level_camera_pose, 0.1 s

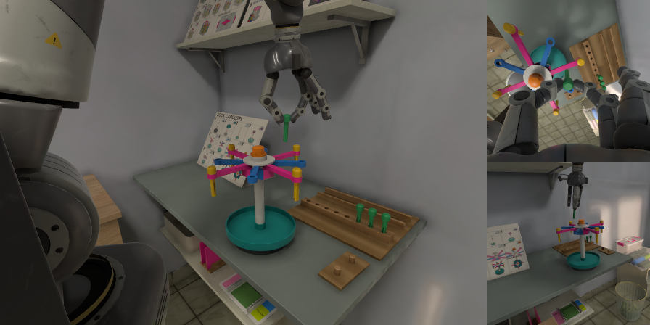R 110 102 664, 4 99 15, 98 -7 18, 14, tips 0 -21 175, 30 95 177, 0 16 177, -30 95 176. Base. Camera 444, -1 33 94, 100 4 0
R528526416504599515598493518014t500500500i500500500m500500500r500500500 B500500500

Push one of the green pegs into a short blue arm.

R519527425504600507595493532000t500525488m500463479
